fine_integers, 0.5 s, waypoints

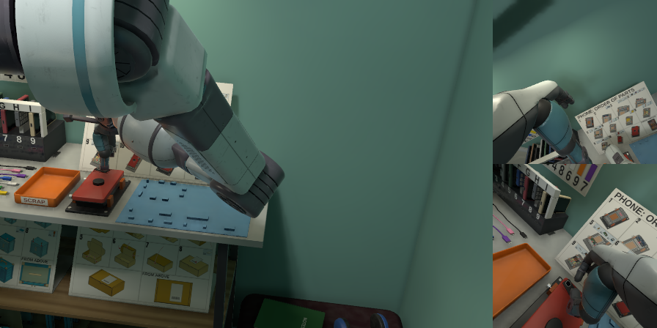R 691 -5 56, 0 1 -100, 98 20 0, 7, tips 25 39 134, 27 77 135, 9 55 93. L 726 -4 508, 0 0 -100, -100 0 0, 119, tips 22 14 152, 30 -130 154, 6 -130 154. Camera -634 -375 707, 91 -1 -42, 2 -100 7
69127,-506,5649,-19825,-24258,-181,710,2462,3854,13360,2665,7733,13523,873,5475,9315,72614,-419,50828,22151,-22187,-1,11900,2154,1354,15194,2991,-12970,15356,582,-13020,15446

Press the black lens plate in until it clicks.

68446,-730,5537,-27033,-16365,-198,520,2454,3998,13237,2682,7745,13525,873,5478,9271,72626,-384,50931,22214,-22203,-10,11900,2154,1354,15194,2991,-12970,15356,582,-13020,15446
